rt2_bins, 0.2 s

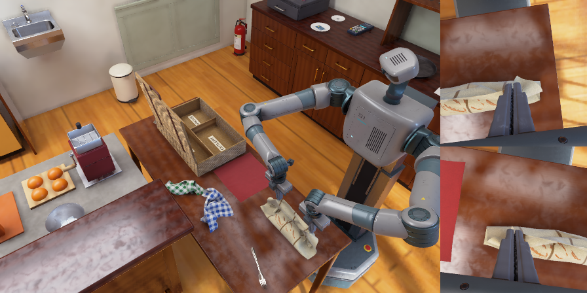R 518 -108 133, -19 0 -98, 0 100 0, 2. L 519 104 133, -19 0 -98, 0 100 0, 2. Base. Camera 1257 481 1403, -39 -58 -71, -82 58 -1

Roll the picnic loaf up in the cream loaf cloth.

0 142 127 124 128 136 128 255 143 129 125 128 136 128 255 128 128 128
